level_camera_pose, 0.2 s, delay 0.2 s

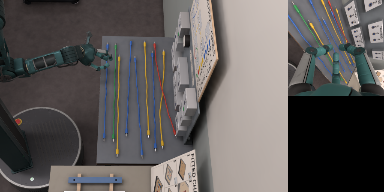R -84 1447 911, 78 62 13, 45 -39 -80, 20, tips 0 -18 153, 16 9 153, -16 9 153. Base. Camera 2428, 5 89 45, 100 -6 0
R479862478578562513545461420020t500500500i500500500m500500500 B500500500

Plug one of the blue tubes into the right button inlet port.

R479862477578562513545461420020i501500500m499500500 B550495375
